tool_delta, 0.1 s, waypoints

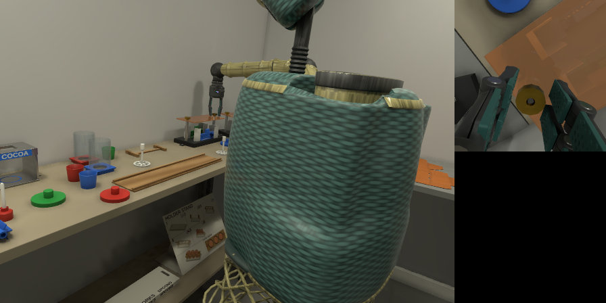R -45 251 1720, 1 100 0, -99 1 -12, 36. Base. Camera 404, 3 26 96, 99 -10 0

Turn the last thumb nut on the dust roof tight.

R500500500500500426500
